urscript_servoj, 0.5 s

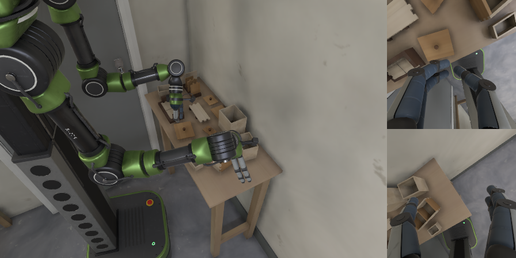R joints 9 4 103 45 -80 89, 592 -217 232, 42 0 -91, -23 -97 -11, 126, tips 0 -75 146, 12 74 147, -12 74 147. L joints -2 -6 105 40 -107 83, 401 142 150, 0 0 -100, -31 -95 0, 7, tips 0 13 145, 12 -12 146, -12 -12 146. Torso joints 816. Base. Camera 332 -740 1005, 11 68 -73, 98 -20 -4
servoj([0.1607, 0.0714, 1.7912, 0.7783, -1.3988, 1.5609]) # right
rq_move(0) # right
set_thumb([0.000, -0.075, 0.146]) # right
set_index([0.012, 0.074, 0.147]) # right
set_middle([-0.012, 0.074, 0.147]) # right
servoj([-0.0302, -0.1091, 1.8294, 0.7022, -1.8687, 1.4487]) # left
rq_move(240) # left
set_thumb([0.000, 0.013, 0.145]) # left
set_index([0.012, -0.012, 0.146]) # left
set_middle([-0.012, -0.012, 0.146]) # left
set_torso([0.816])
set_base([0.000, 0.000, 0.0000])

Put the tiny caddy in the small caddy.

servoj([0.1550, 0.0674, 1.7991, 0.7746, -1.3972, 1.5662]) # right
servoj([-0.0230, -0.1125, 1.8327, 0.7038, -1.8723, 1.4425]) # left
rq_move(239) # left
set_thumb([0.000, 0.014, 0.146]) # left
set_index([0.012, -0.012, 0.147]) # left
set_middle([-0.012, -0.012, 0.147]) # left
set_base([0.025, -0.115, -0.0808])
